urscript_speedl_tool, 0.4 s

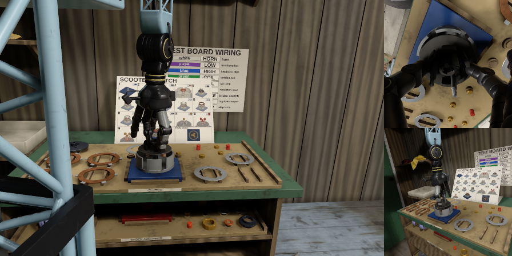R -103 287 837, 0 100 0, -54 0 84, 60, tips 0 -44 176, 30 100 175, 0 39 178, -30 100 175. Camera 405, 1 28 96, 100 -4 0

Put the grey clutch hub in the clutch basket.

speedl(in_tool([0.001, -0.002, 0.006, 0.00, 0.00, -0.01]), a=5)
rq_move(180)
set_thumb([0.000, 0.000, 0.000])
set_index([0.000, 0.000, 0.000])
set_middle([0.000, 0.000, 0.000])
set_ring([0.000, 0.000, 0.000])
